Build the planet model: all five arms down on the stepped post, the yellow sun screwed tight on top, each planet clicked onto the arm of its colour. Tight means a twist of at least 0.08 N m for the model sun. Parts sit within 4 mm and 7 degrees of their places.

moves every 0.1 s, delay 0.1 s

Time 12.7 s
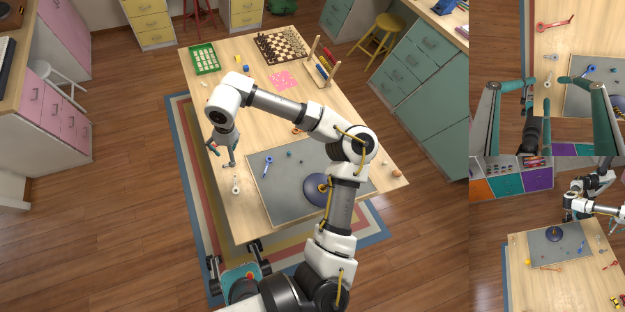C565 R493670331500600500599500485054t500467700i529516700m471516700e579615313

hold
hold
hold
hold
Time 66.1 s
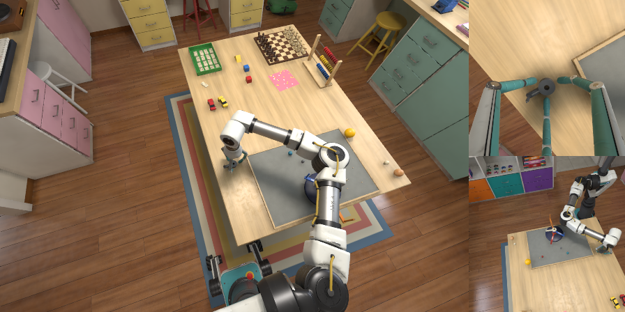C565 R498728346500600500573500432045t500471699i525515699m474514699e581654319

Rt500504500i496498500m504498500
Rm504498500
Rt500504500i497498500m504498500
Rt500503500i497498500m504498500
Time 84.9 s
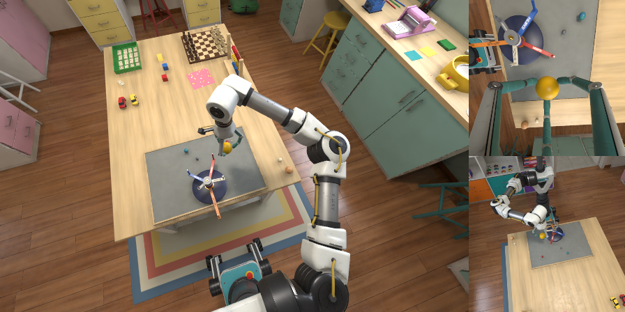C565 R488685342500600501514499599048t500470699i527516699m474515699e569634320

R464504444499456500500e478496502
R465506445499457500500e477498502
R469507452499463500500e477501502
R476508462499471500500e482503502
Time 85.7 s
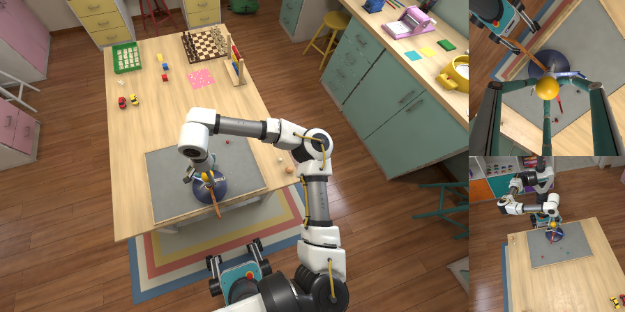C565 R472688315500600500445500583048t500470699i527516699m474515699e558633321

hold
hold
R495508502
R493514503
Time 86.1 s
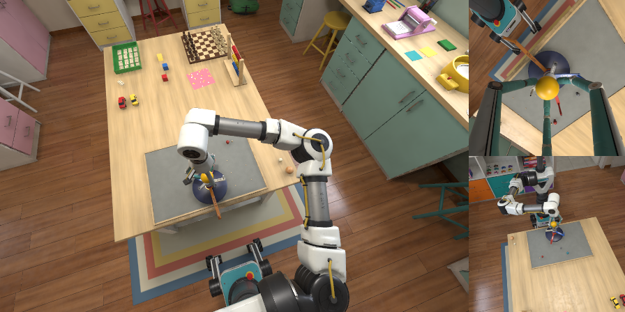C565 R471688315500600500445500583048t500470699i527516699m474515699e558633321

R493517503
R495515502
R496512501
R497510501
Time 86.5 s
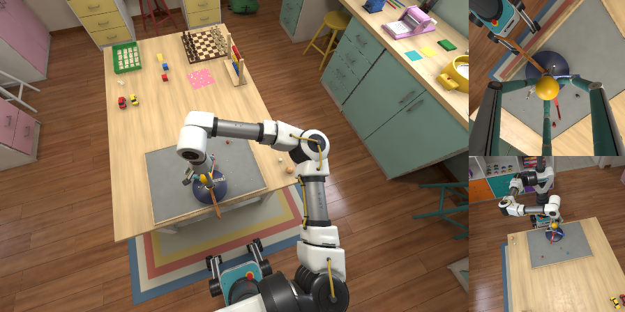C565 R469692316500600500445500583048t500470699i526515699m473515699e556635322

R497510501
hold
hold
hold
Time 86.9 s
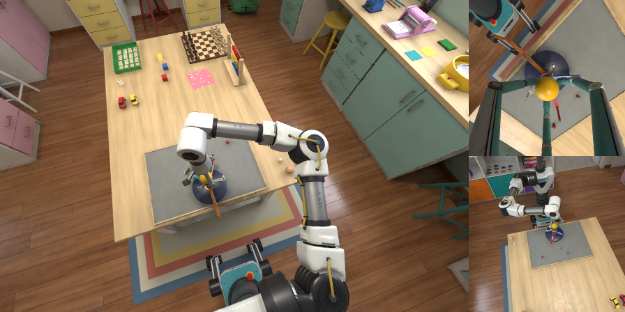C565 R469693316500600500445500583048t500471699i525516699m472515700e556636322

hold
R498504500500512500500
R498504500500525500500m516493496
R498504500500543500500
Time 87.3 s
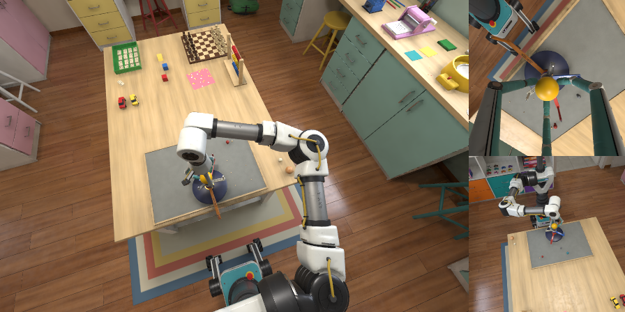C565 R469693316499600500459500591048t500471699i526516699m473516699e556636322

R498504500500555500500
R498503500500564499500e503491498
R498503500500567499500
R498503500500569500500
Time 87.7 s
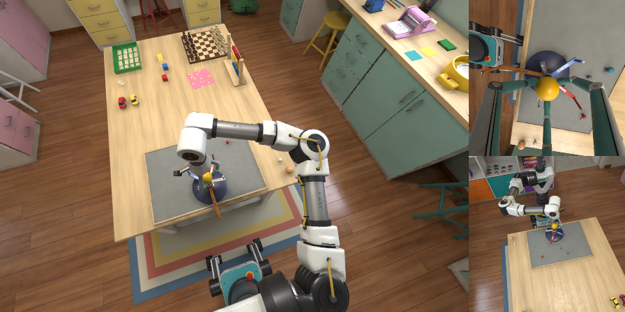C565 R469694316500600500527500596048t500471699i526516699m473516699e556634322

R498504500500569500500
R498503500500570500500
R498503500499570500500e504490498
R498503500499570500500t500509498m514490495
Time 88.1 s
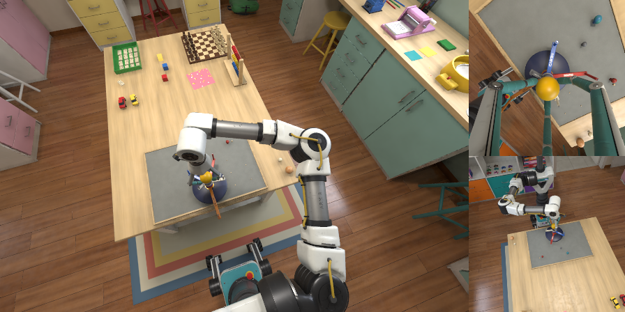C565 R469694316499600500587500549048t500472699i527516699m474517699e557632321

R499503500499569500500
R499503500499569499500
R499503500500569499500
R498503500500570499500i485493497m512491496e503486496
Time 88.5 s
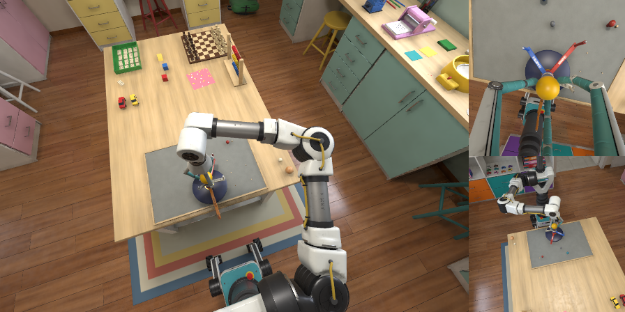C565 R469694316500600500597500475048t500471699i528515699m475516699e557629320

R499503499500570500500
R499503499499569500500
R499503499499569500500
R498503499499569500500i484494497m511491497
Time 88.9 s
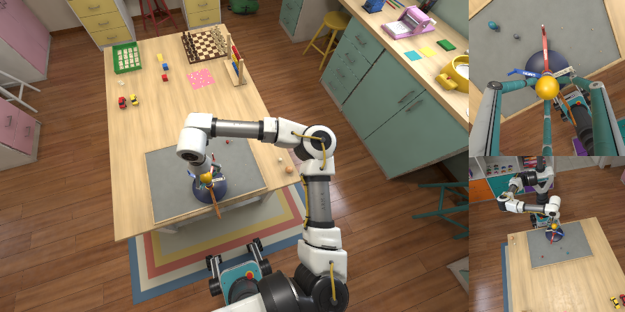C565 R469694317500600501559501419048t500470699i528515699m475515699e557625319

R498503499499570500500
R498503499499570500500e502487496
R498503499499569500500
R498503499499569500500
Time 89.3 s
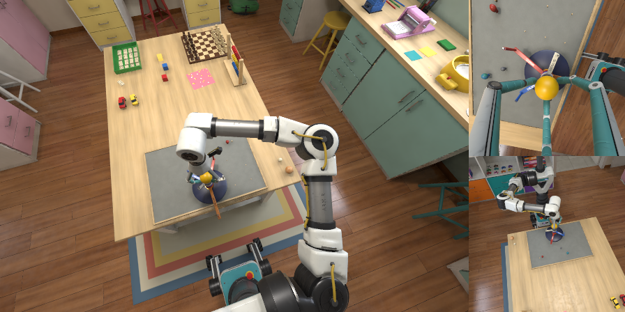C565 R469694316500600500485500401048t500469699i527515699m474514699e557621318

R498503499499569500500
R498503499500570500500e502484494
R498503499500568500500i487495497m514494496
R498503499500560500500
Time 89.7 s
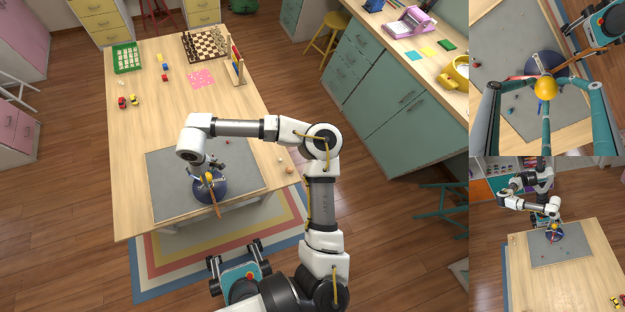C565 R469693316501600500415501447048t500469699i525515699m473514699e557616316

R498503500500548501500i488494497
R498502500500531501500
hold
R498502500499507500500
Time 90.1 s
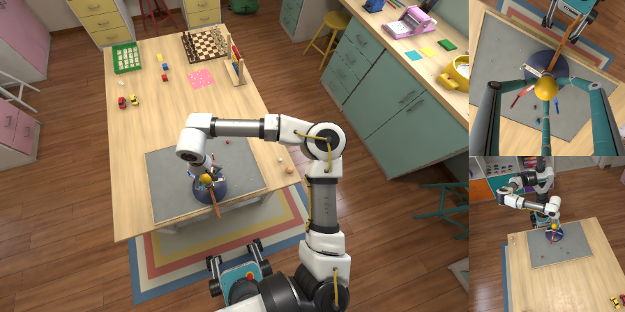C565 R469693316500600500402500478048t500469699i525515699m473514699e557614315

Ri489493498m515495496
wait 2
R498503499t500506499i494497499m508497498
Rt500499500i499500500m500499500
Ri501501500m499500500
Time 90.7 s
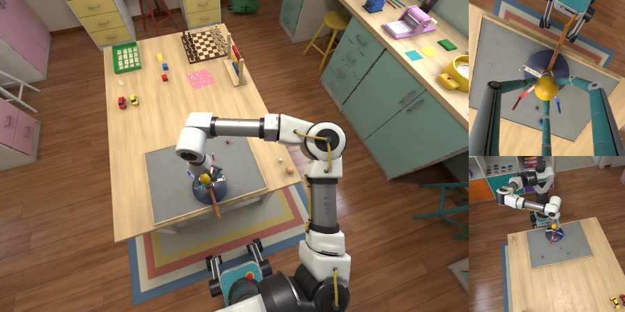C565 R469693316500600500402500480049t500468699i526515699m472514699e557614315

Rt500499500i502501500m499501500
Rt500499500i502501500m499502500
Rt500498500i503501500m498502500
Rt500497500i503502500
hold
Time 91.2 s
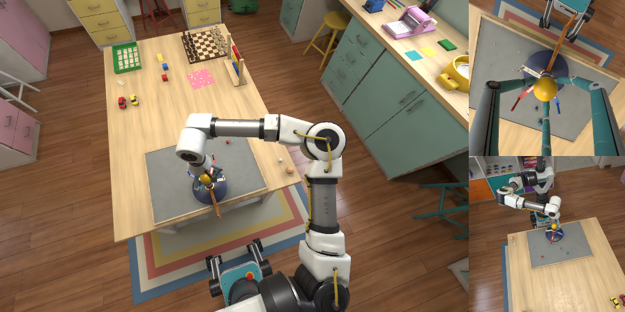C565 R469694315500600500402500480057t500464699i530517699m469516699e557614315

Ri502501500m499501500
Ri502501500m499502500
R499501501500494500500
R499501501500482500500
R499502501500466500500
R499502501500449500500
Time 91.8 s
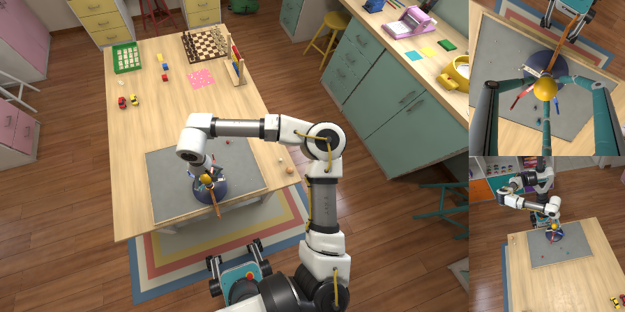C565 R469694315500600500407500464060t500464699i532518699m468518699e557615315

R499502501500438500500e505511504
R499501501500432500500
R498501500500430500500
R498502500500430500500
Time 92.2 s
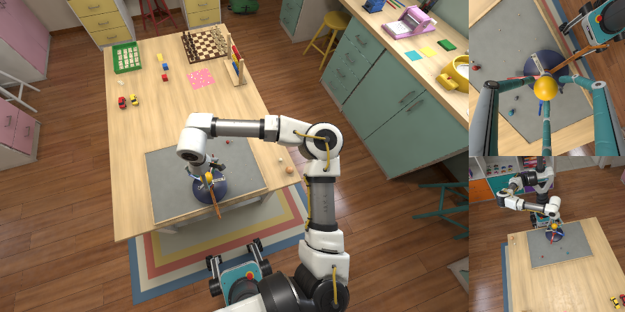C565 R469694316500600500446500416060t500464699i532518699m468518699e557620318

R498502501500430500500e503512504
R499502501500429500500
R499502501500429500500
R499502500500429500500e503510503
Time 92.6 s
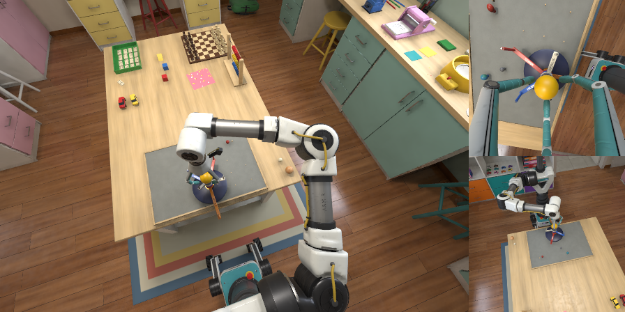C565 R469694316500600500522500403060t500464699i532518699m468518699e557624319

R499502500500429500500
R499501500500429500500
R499501500500429500500
R499502501500429500500e502508502
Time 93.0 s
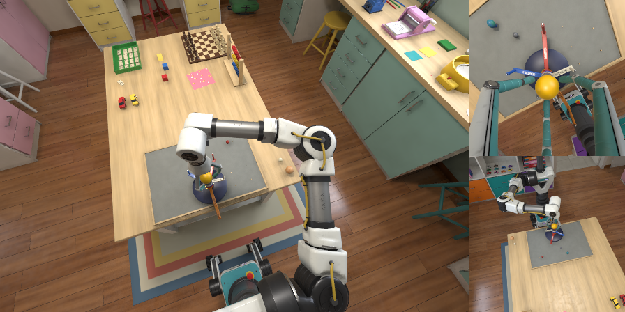C565 R469694316500600500586500448060t500464699i532518699m468518699e557628320

R498502501500429500500
R499502501500429500500
R499502501500429500500
R499501501500429500500
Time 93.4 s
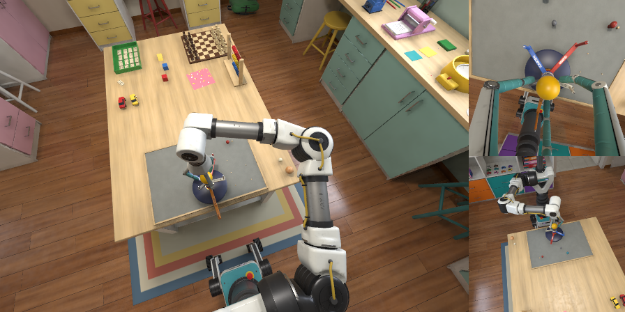C565 R469694316500600500597500526060t500464699i532518699m468518699e557631321

R499501500500429500500e502506501
R498501500500429500500
R498502501500429500500
R499502501500429500500
